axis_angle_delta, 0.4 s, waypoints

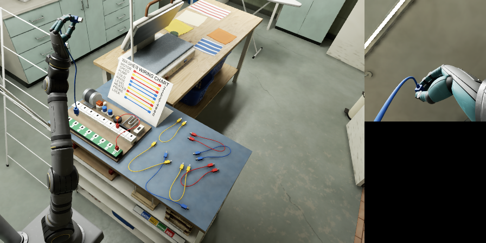R 427 163 1733, 88 1 47, -47 -7 88, 12, tips 14 26 105, 18 51 106, 4 49 105. Base. Camera -72 -502 2156, 62 29 -73, 53 -84 12

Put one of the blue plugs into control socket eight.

position: 0.3 8.8 -6.8; rotation: 0.72 0.26 0.64 14.3; gripper: 0.0; thumb: 0.0 1.6 -0.5; index: -0.1 -0.8 -0.3; middle: -0.1 -0.7 -0.3
base: 0.0 0.0 0.0
